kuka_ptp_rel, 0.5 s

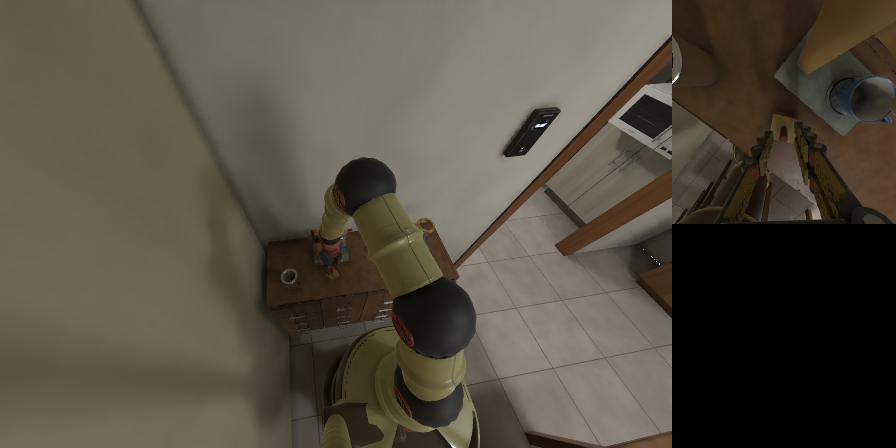R joints -18 25 39 98 0 19 154, 491 154 76, -1 -1 -100, 71 -71 0, 34. Torso joints 398. Camera 51 186 1020, 59 -7 -81, -11 -99 0

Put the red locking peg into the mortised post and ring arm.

PTP_REL {A1 -0.03, A2 0.04, A3 -0.05, A4 -0.04, A5 -0.09, A6 0.17, A7 0.10}
GRIP(6.9)
